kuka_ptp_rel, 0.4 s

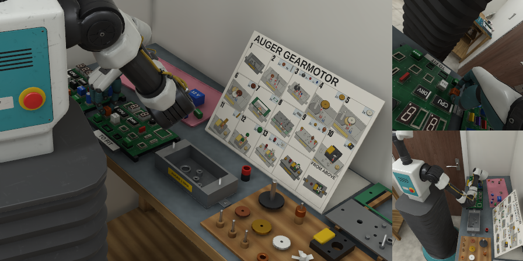R joints 6 35 102 75 -108 -89, 339 -306 39, 1 0 -100, -30 95 0, 4, tips 16 33 124, 16 59 125, 7 44 68, -10 41 61, -21 40 55. Torso joints 447. Base. Camera -1094 127 1039, 73 -36 -58, -40 -91 6

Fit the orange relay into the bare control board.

PTP_REL {A1 0.19, A2 -1.24, A3 -2.31, A4 -1.44, A5 0.22, A6 -2.22}
GRIP(0.0)
SET_thumb({thumb_x 3.0, thumb_y 17.6, thumb_z -12.2})
SET_index({index_x 3.9, index_y -17.2, index_z -12.7})
SET_middle({middle_x 0.1, middle_y 0.2, middle_z -5.1})
SET_ring({ring_x -0.6, ring_y 1.5, ring_z -4.4})
SET_little({little_x -0.5, little_y 1.4, little_z -2.8})
